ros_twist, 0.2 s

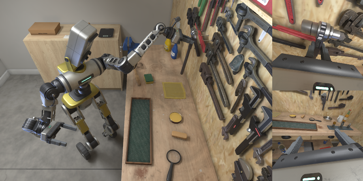R 379 -288 1071, 81 55 -21, 59 -72 36, 110. L 515 533 1343, 73 60 -32, 64 -77 2, 20. Camera 947 -368 1878, -49 49 -71, 71 71 0

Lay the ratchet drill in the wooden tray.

right_twist: {linear: {x: 0.016, y: 0.054, z: 0.015}, angular: {x: 0.01, y: 0.05, z: 0.20}}
right_gripper: {position: 0.110}
left_twist: {linear: {x: -0.050, y: -0.086, z: -0.054}, angular: {x: -0.09, y: -0.20, z: -0.62}}
left_gripper: {position: 0.000}
